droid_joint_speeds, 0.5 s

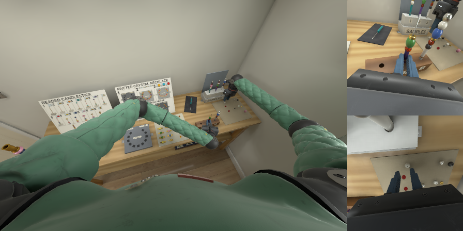R joints 40 47 -48 75 59 -82 -5, 824 -506 64, 0 1 -100, 38 -93 -1, 26. L joints 59 -3 -120 92 -14 -91 -65, 590 -297 71, 92 -20 -33, -21 -98 0, 10. Torso joints 900. Base. Camera 136 -10 847, 56 -2 -83, -4 -100 0

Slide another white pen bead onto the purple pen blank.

[0.01, -0.02, 0.00, -0.06, -0.01, 0.02, -0.03, 0.76, 0.00, 0.00, 0.00, 0.00, 0.00, 0.00, 0.00, 1.00, 0.000, 0.000, 0.000, 0.000]
